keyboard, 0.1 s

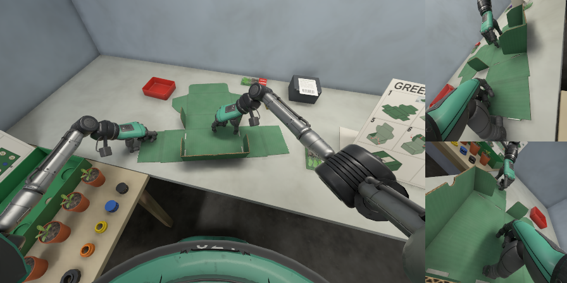R 47 552 449, 0 100 3, -99 -1 11, 48, tips 15 2 124, 14 86 125, 6 44 73, -10 40 65, -21 39 58. L -267 570 387, 7 100 6, -82 9 -56, 28, tips 15 -16 107, 16 -76 108, 6 -43 74, -10 -40 66, -22 -39 60. Base. Head 1 51. Camera 569, 0 81 58, 100 0 0

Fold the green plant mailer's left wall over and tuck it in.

L> r4 x2
